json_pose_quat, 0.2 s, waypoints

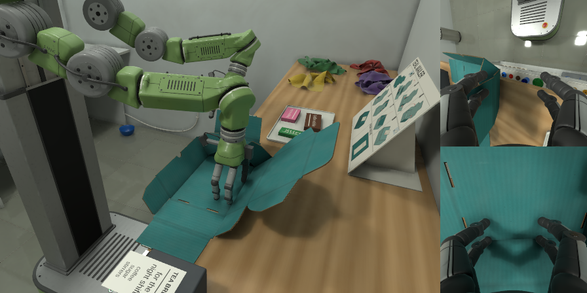R 572 -31 817, 0 0 -100, 3 100 0, 80, tips 18 -47 146, 18 49 146, -18 49 146, -18 -50 146. L 445 210 888, -11 -50 -86, -4 86 -50, 89, tips 19 53 146, 18 -52 146, -18 -54 147, -18 53 147. Base. Camera 783 -632 1317, -32 80 -51, 92 39 2
{"right": {"position": [0.572, -0.031, 0.817], "rotation": [0.002, 0.015, 1.000, 0.002], "gripper": 0.080, "thumb": [0.018, -0.047, 0.146], "index": [0.018, 0.049, 0.146], "middle": [-0.018, 0.049, 0.146], "ring": [-0.018, -0.050, 0.146]}, "left": {"position": [0.445, 0.210, 0.888], "rotation": [0.059, 0.005, -0.963, 0.262], "gripper": 0.089, "thumb": [0.019, 0.053, 0.146], "index": [0.018, -0.052, 0.146], "middle": [-0.018, -0.054, 0.147], "ring": [-0.018, 0.053, 0.147]}, "base": [0.000, 0.000, 0.000]}

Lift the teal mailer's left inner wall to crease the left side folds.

{"right": {"position": [0.570, -0.032, 0.813], "rotation": [-0.001, 0.016, 1.000, -0.001], "gripper": 0.078, "index": [0.018, 0.046, 0.147], "middle": [-0.018, 0.046, 0.147], "ring": [-0.018, -0.044, 0.147]}, "left": {"position": [0.446, 0.176, 0.896], "rotation": [0.059, -0.001, -0.978, 0.198], "gripper": 0.090, "index": [0.018, -0.053, 0.146], "middle": [-0.018, -0.055, 0.147]}}
